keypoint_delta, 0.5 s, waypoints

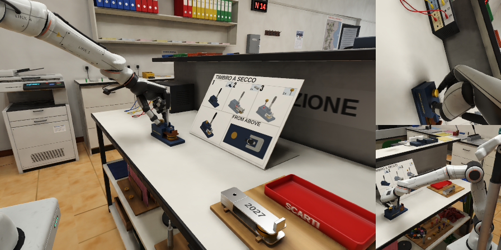R -120 247 871, 44 87 -24, 49 0 87, 14, tips 21 46 176, 20 100 180, 9 62 106, -14 57 94, -30 55 85. Base. Camera 323, 0 29 96, 100 1 0

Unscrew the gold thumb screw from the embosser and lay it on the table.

R487500533501500503497500495t500496501i502483496m500499499r500500500l500500500 B500500500
